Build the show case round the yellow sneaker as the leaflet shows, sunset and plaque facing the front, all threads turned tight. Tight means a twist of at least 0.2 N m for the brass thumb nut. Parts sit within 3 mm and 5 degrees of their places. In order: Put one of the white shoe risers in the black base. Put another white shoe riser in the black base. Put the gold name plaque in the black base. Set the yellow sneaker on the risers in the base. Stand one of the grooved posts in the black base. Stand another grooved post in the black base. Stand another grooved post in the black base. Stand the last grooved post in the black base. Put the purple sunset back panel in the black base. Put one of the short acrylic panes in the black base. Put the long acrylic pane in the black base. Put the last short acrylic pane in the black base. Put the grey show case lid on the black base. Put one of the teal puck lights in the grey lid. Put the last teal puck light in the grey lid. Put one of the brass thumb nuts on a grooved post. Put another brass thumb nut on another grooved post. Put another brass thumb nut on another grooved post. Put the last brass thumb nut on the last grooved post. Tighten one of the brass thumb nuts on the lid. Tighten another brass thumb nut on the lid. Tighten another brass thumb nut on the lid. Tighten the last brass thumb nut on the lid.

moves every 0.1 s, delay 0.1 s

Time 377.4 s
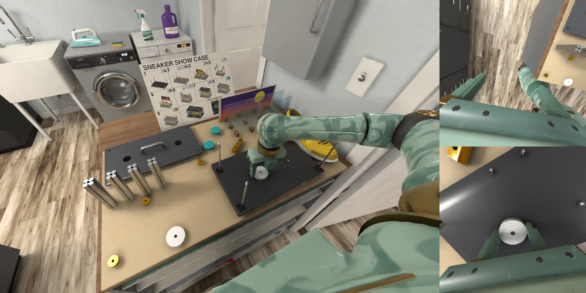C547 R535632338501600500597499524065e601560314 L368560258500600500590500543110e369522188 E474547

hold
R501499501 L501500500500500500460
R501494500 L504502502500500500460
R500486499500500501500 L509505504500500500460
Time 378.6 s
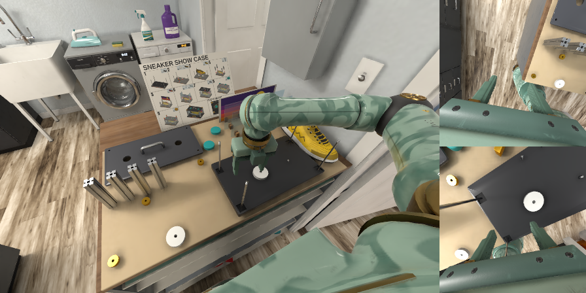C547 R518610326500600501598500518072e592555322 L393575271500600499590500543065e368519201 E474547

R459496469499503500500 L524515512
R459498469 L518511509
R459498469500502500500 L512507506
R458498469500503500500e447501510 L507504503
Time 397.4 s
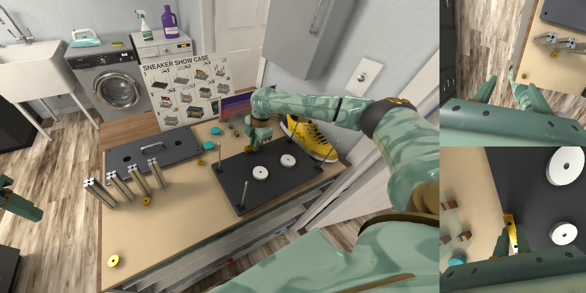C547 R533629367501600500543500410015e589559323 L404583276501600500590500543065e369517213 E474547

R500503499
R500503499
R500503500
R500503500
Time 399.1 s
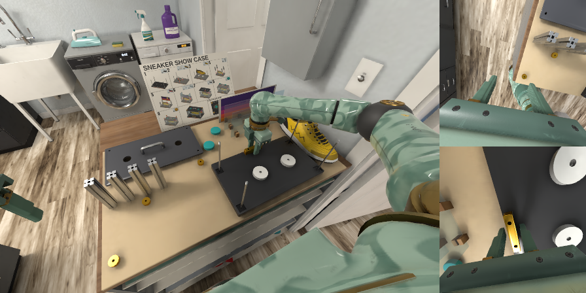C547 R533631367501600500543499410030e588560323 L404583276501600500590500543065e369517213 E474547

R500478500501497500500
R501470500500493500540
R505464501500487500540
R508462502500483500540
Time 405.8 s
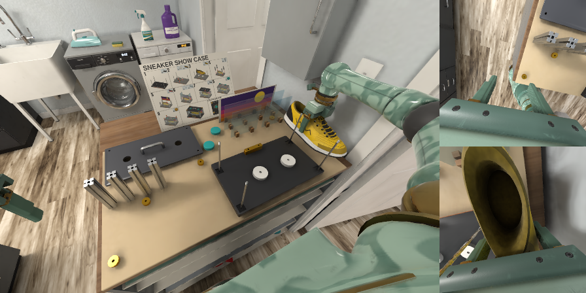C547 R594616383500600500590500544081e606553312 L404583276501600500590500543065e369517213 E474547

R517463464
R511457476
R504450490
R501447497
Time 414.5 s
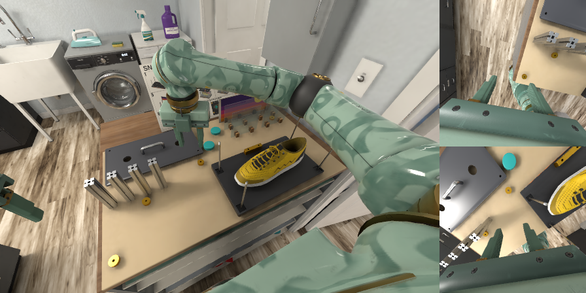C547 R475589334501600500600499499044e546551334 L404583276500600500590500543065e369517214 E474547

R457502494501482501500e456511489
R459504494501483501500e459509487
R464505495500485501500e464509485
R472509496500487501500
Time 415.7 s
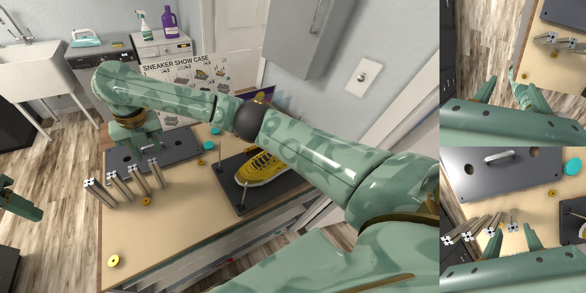C547 R447597330500600500591500542044e517560324 L404583276501600500590500543065e369517213 E474547

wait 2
R501504500
R501510499
R501518497500501501500
R501526497
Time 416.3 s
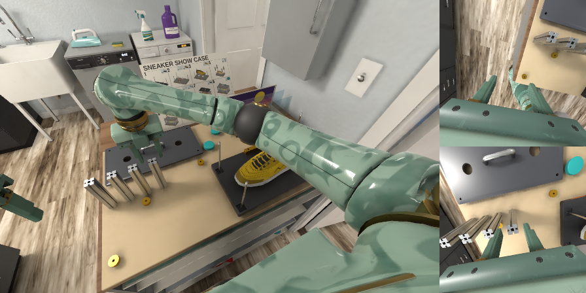C547 R447601330500600500591500542044e518563323 L404583276501600500590499543065e369517213 E474547

R501528498500501500500e501522492
R500526499e500521491
R500522499
R500517500
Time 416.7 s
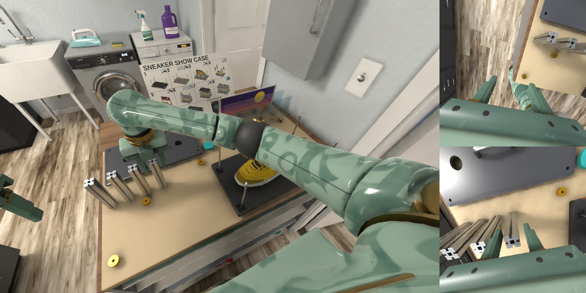C547 R447612329500600500591500541044e518570321 L404583276501600500590499543065e369517213 E474547

R500510500
R500506499500500500460
R500501499500500500460
R500498500500500500460
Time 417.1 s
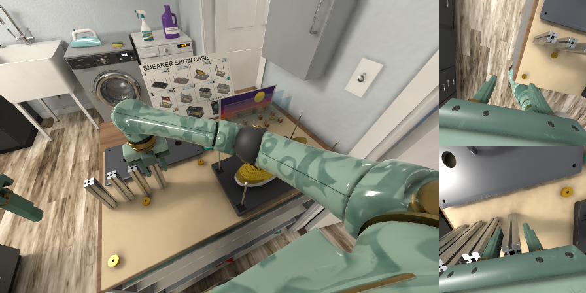C547 R447616329500600500591500541027e518573319 L404583276501600500590500543065e369517213 E474547

R500497500501500500490
R501498500501500500490
R501499500500500501490
hold
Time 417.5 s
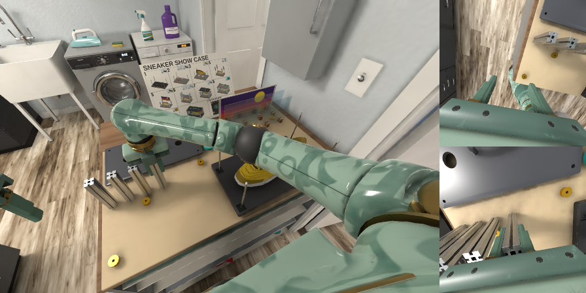C547 R447616329500600500591500541024e518573319 L404583276501600500590499543065e369517213 E474547

R500499499500500500500
hold
hold
R500500500
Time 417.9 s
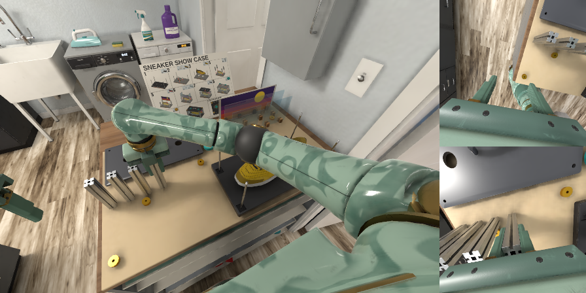C547 R447616329500600500591500541024e518573319 L404583276501600500590499543065e369517213 E474547

hold
R500498500
R500493500
R501487500
R502476500500503500500
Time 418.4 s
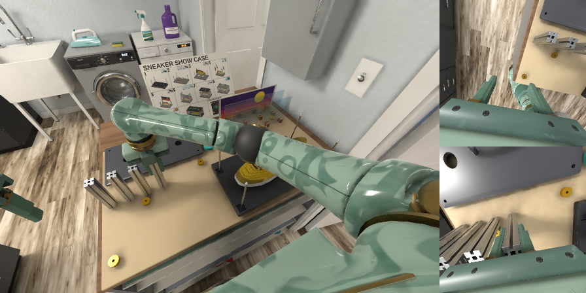C547 R447615329500600500591500541024e518572320 L404583276501600500590499543065e369517213 E474547

R503465500500506500500
R506455501500510500500
R510450503500513499500e506463515
R517450506500515499500e512461515
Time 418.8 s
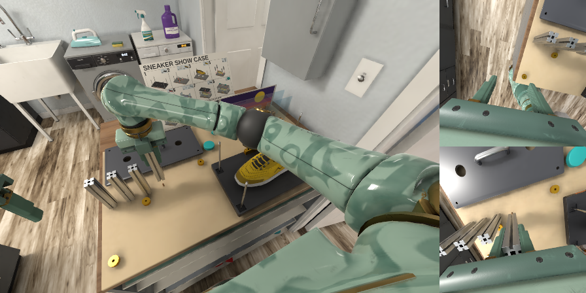C547 R448601330500600500595500533024e519562324 L404583276501600500590499543065e369517213 E474547

R523453508499515500500e520460516
R530456511499515500500
R535462513499514499500e534460513
R540467515500514499500e539463510
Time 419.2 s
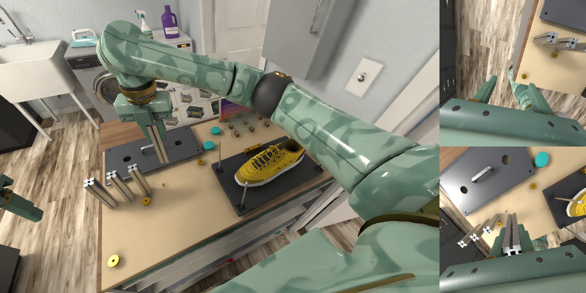C547 R458580333500600500599500511024e528546331 L404583276501600500590499543065e369517213 E474547

R544472516500515500500
R547478517499515500500e545474505 L500500499500500501500
R548483518499515499500e547476501
R549487518500515499500e547483498
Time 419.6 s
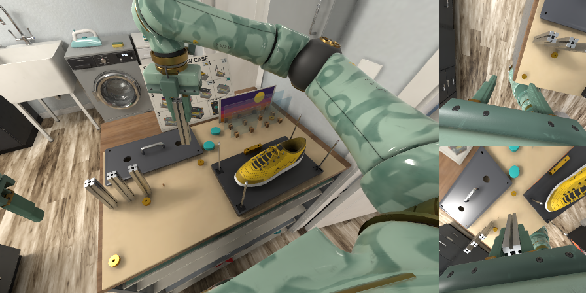C547 R478567341499600500599501487024e551530335 L403583276500600500590500543065e369517213 E474547

R549489518500515500500e546491496 L501499500
R550493519499514499500e545489493
R550495520499514499500
R551496519500515500500
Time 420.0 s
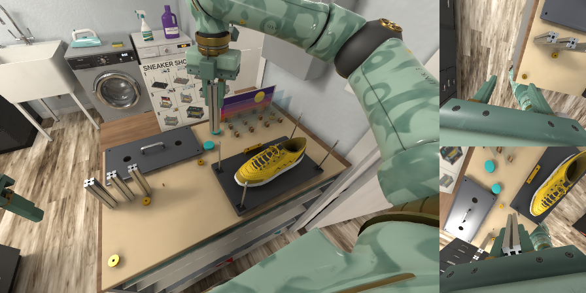C547 R497564348500600500595500468024e566527333 L404583276500600500590500543065e369517214 E474547

R551498518500515500500
R550499519500515499500
R550499520500514499500
R550500519500514499500e529508487
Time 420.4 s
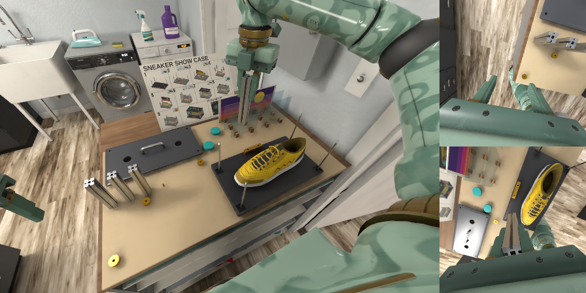C547 R519563357500600500585500448024e583526328 L404583276500600500590500543065e369517214 E474547

R549499519501515500500e526508487
R549499519501515500500
R550498519500514500500
R549500519500514499500
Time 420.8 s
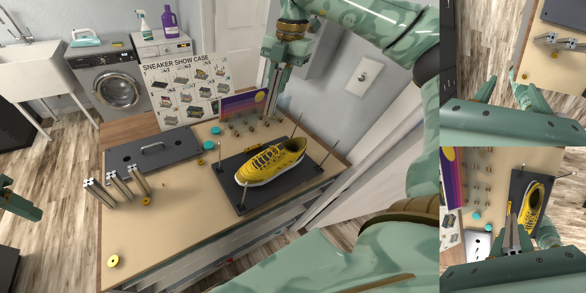C547 R544562366499600500570501428024e597529320 L404582276500600500590500543065e369516213 E474547

R549500519500514499500
R547501518500514499500
R543503517501513500500
R534507513501511500500
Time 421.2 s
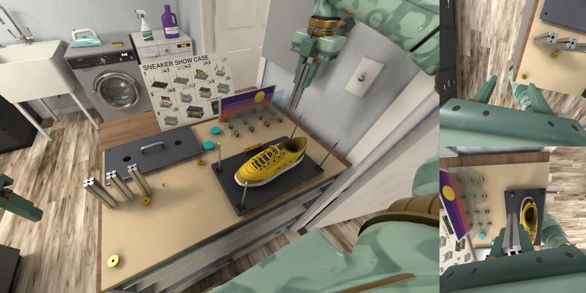C547 R562563373500600499555500417024e602530316 L404582276500600500590500543065e369516213 E474547

R525511509500508499500
R514512506500505499500
R504511502501503500500
R500506500
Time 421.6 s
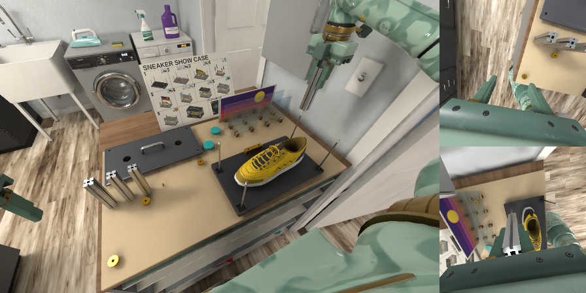C547 R574568378500600500543500410024e604532314 L404582276500600500590500543065e369516213 E474547

R500502499
hold
hold
hold
R500501500
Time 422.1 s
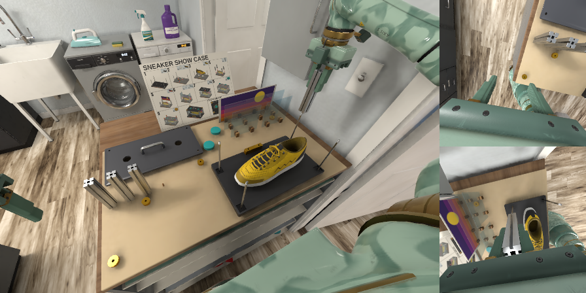C547 R574569378500600500543500410024e605533314 L404582276500600500590500543065e369516214 E474547

R499502501
R499504501
R500504500
R501504499
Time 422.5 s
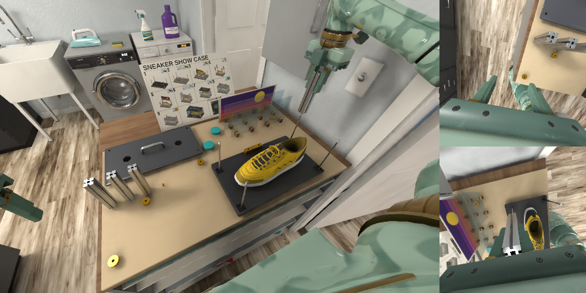C547 R574571378500600500543500410024e604533315 L404582276500600500590500543065e369516214 E474547

R500503499
R500503499
R500504500
R500503500
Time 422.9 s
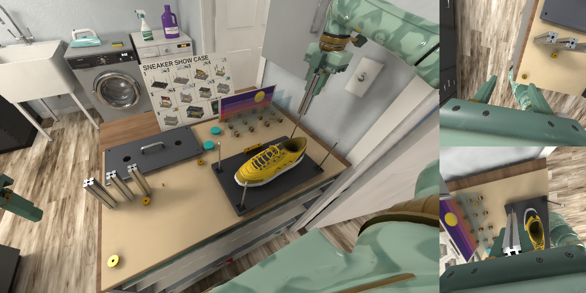C547 R574573378500600500543500410024e605534314 L404582276500600500590500543065e369516214 E474547

hold
hold
R500504499
R500510499
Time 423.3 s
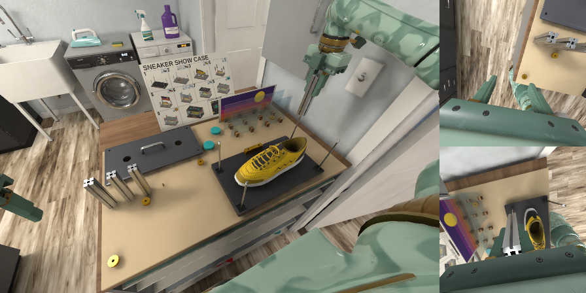C547 R574574378500600500543500410024e605534314 L404582276500600500590500543065e369516214 E474547

R500518499
R500526499
R500535499
R499540499
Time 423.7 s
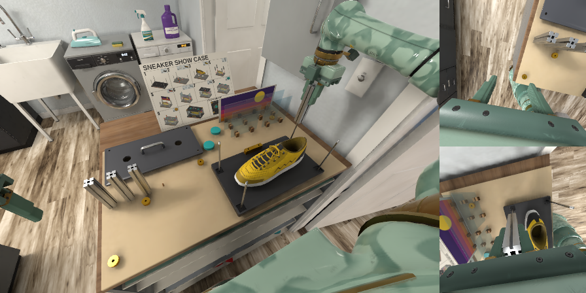C547 R574583378500600501543500410024e606537314 L404582276500600500590500543065e369516214 E474547

R499540499
R499537499
R499533499
R499529499
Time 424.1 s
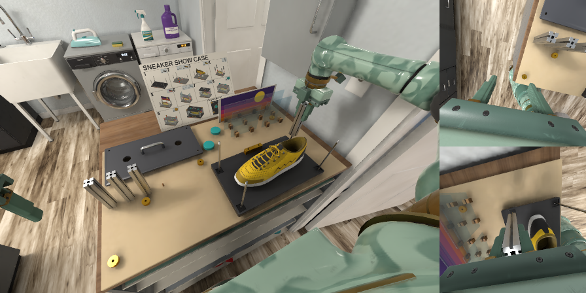C547 R574602378500600500543500410024e606542313 L404582276500600500590500543065e369516213 E474547

R499523499
R499518499500500500500
R499513499
R499509499
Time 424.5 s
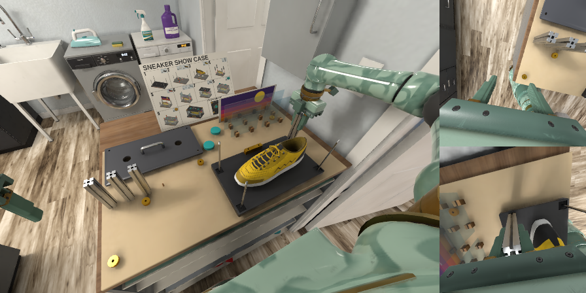C547 R574610378500600500543500410024e606544313 L404582276500600500590500543065e369516213 E474547

hold
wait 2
R499500499
R499499499500500500514
hold
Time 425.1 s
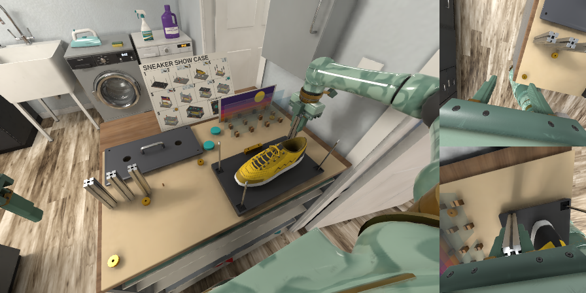C547 R574611378500600500543500410024e606545314 L404582276500600500590500543065e369516214 E474547

hold
hold
R500498500
R500494500
R500488500
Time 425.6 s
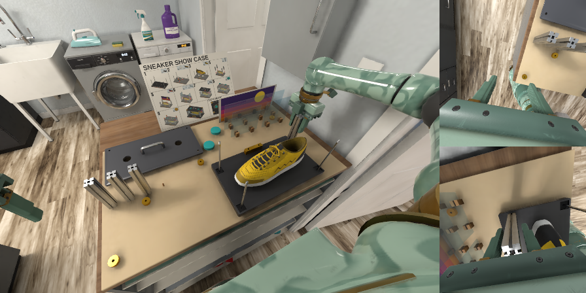C547 R574611378500600500543500410038e606545314 L404582276500600500590500543065e369516214 E474547

R500477499
R500467499
R500457500500499500500
R498453498500497500500
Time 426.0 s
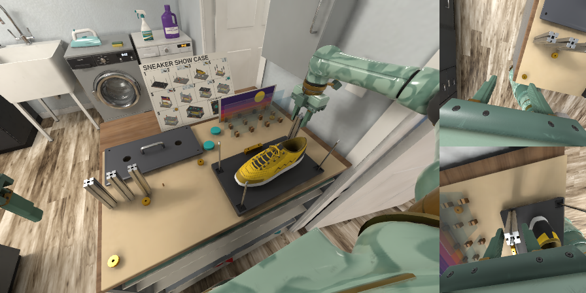C547 R574602378500600500543500410038e607542313 L404582276500600500590500543065e369516214 E474547

R487458488499492500500
R476468478499488499500
R468480471500486499500
R463490467500486500500
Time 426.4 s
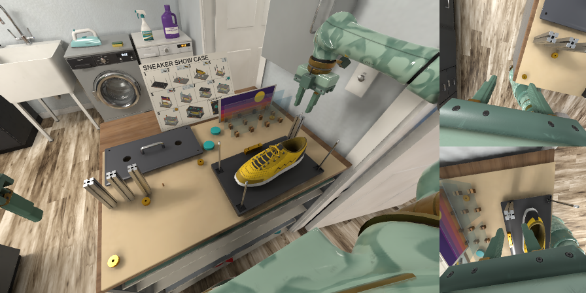C547 R567583372501600500555500416038e607538312 L404582276500600500590500543065e369516214 E474547

R461497465499486500500
R460500465499486500500
R460502465499486501500
R460502464499486501500
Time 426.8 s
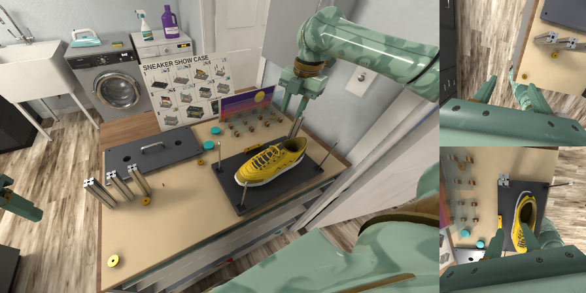C547 R550581358501600501571500430038e606537314 L404582276500600500590500543065e369516214 E474547

R461502464499486500500
R461502465499486500500e485494513
R464502468499487501500
R468501472499488501500
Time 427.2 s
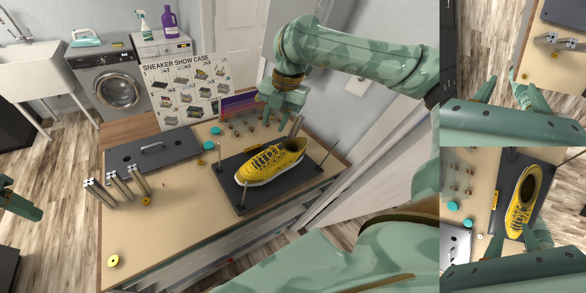C547 R535582345501600501583500444038e601536318 L404583276500600500590500543065e369516214 E474547

R474501477499490500500
R480501482499493500500
R487501488499496501500
R492500492500497501500
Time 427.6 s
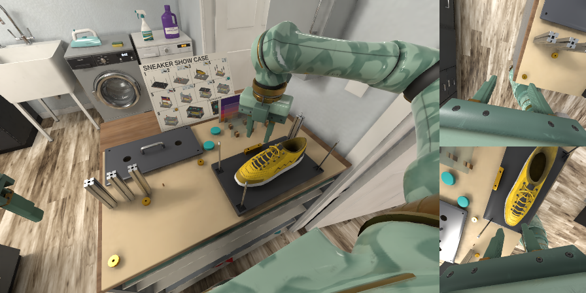C547 R522583334501600500590500457038e594535323 L404583276500600500590500543065e369517214 E474547

hold
hold
hold
hold
hold
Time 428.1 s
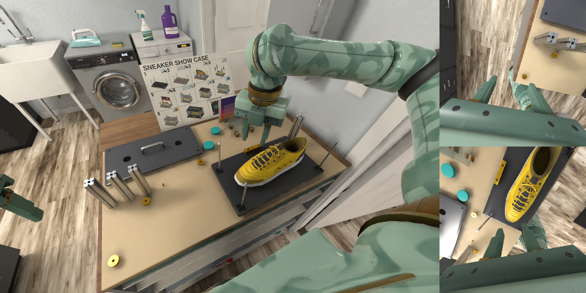C547 R521583333500600500591500459038e593535324 L404583276500600500590500543065e369517214 E474547

B500495495
B500487487
B499477478
B498468470
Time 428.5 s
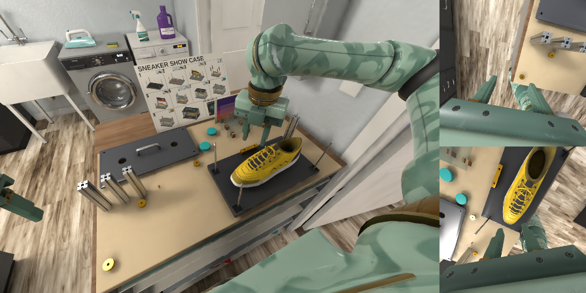C547 R521583333500600500591500459038e592535324 L404583276500600500590500543065e369517212 E474547

B498461463
B498455457
B497451453
B497449450
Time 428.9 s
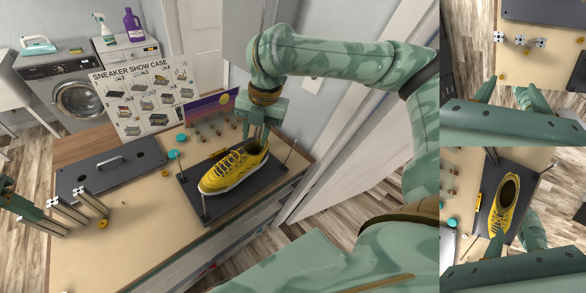C547 R521583333500600500591500459038e589535324 L404583276500600500590500543065e367517210 E474547

B497448449
B497448451
B497451453
B497456458
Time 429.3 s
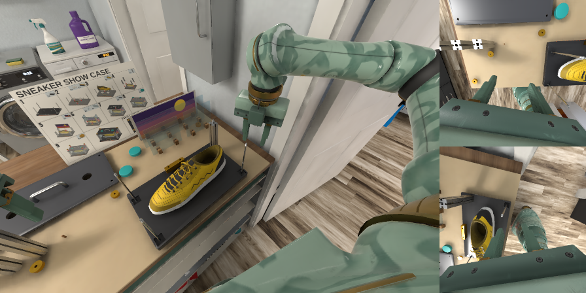C547 R521583333500600500591500459038e592535323 L404583276500600500590500543065e369517213 E474547

B498462463
B498470471
B499478479
B500487488
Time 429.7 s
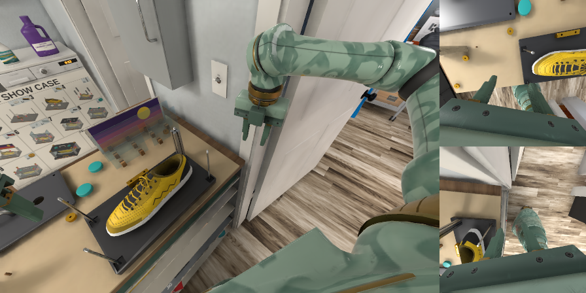C547 R521583333499600500591501459038e590535323 L403583276500600500590501543065e367516212 E474547

hold
hold
hold
hold
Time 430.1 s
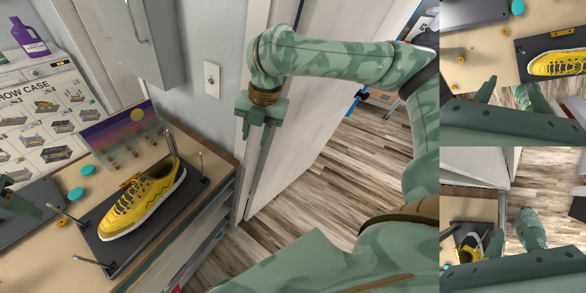C547 R521583333500600500591500459038e593535324 L404583276500600500590500543065e369517214 E474547

hold
hold
hold
hold
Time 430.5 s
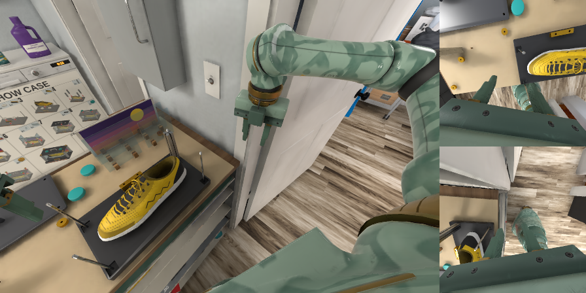C547 R521583333500600500591500459038e593535323 L404583276500600500590500543065e369517214 E474547

E514500
E542500
E575500
E600500
